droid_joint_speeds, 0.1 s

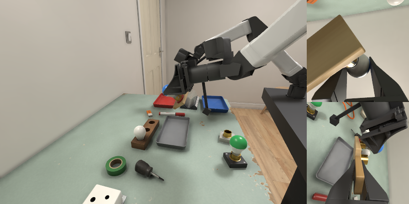R joints 14 47 68 36 29 77, 516 -15 203, 3 90 -43, 71 28 65, 12. L joints 30 21 116 -33 122 6, 561 111 188, 98 6 -21, -5 100 3, 44. Camera 377 588 357, 43 -82 -38, -89 -45 -5

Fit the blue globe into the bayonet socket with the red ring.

[0.00, 0.09, -0.41, 0.50, 0.06, -0.26, 0.98, -0.01, -0.03, 0.00, -0.12, -0.01, 0.02, 0.47]
